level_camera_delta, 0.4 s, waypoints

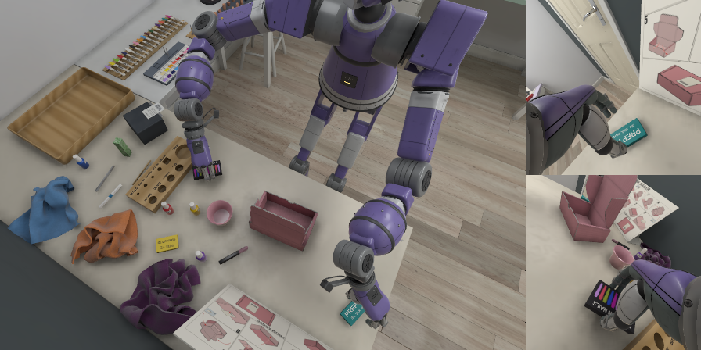R -206 871 504, 0 100 0, 22 0 -98, 52, tips 15 13 124, 24 80 125, 7 79 125, -10 40 60. L 248 848 53, 0 100 0, -65 0 76, 59, tips 15 -10 125, 24 -84 125, 6 -84 126, -10 -40 66. Base. Camera 1700, -2 88 48, 100 2 0

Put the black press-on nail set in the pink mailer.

R500484500500500500485t501509500i500496500m500496499r500502496 L500500500500500500501t500500500i500500500m500500500r500500500 B500500500
